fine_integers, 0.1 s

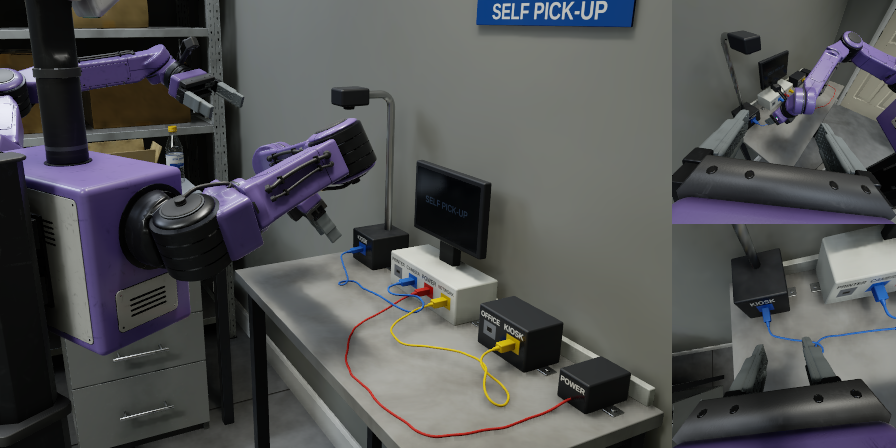R 612 -78 107, 51 -28 -81, -48 -88 0, 50. L 545 163 377, 10 -91 -39, -99 -6 -10, 94. Camera -506 -898 563, 78 55 -30, 58 -81 0
61157,-7839,10726,27661,-6985,8937,4980,54482,16257,37701,15274,-15389,11172,9400

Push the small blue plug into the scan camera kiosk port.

done
